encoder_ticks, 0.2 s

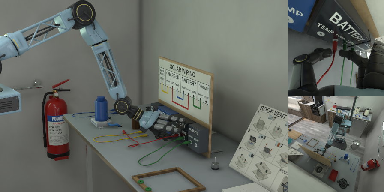R joints -3 64 -17 102 39 -38 44, 842 -282 62, 61 -60 -52, -17 -74 65, 17, tips 0 -23 158, 30 116 165, 0 18 160, -30 118 163. Torso joints 659. Camera -490 -1793 780, 59 77 -25, 79 -61 0
2016,2781,1855,3213,2495,1615,2551,17,0,-23,158,30,116,165,0,18,160,-30,118,163,659

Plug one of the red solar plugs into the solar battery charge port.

2038,2785,1873,3236,2425,1557,2599,22,0,-23,158,30,123,158,0,21,160,-30,123,158,659
